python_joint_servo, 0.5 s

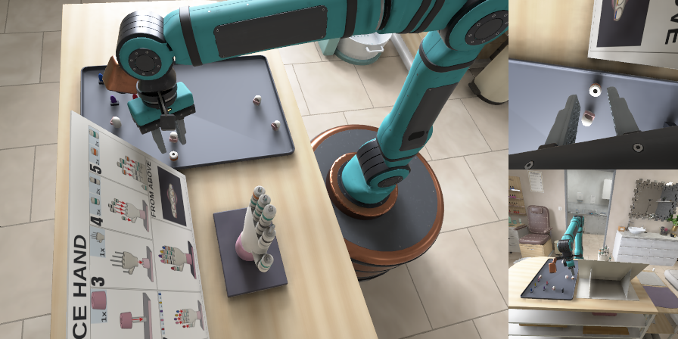R joints 5 8 95 11 83 65, 716 -14 71, -6 20 -98, 95 31 0, 35. Camera 723 382 692, -23 -42 -88, -96 26 12
arm.servo_j([0.087, 0.131, 1.650, 0.195, 1.440, 1.136])
arm.gripper.move(0.035)

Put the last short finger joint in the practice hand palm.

arm.servo_j([0.087, 0.145, 1.711, 0.197, 1.367, 1.122])
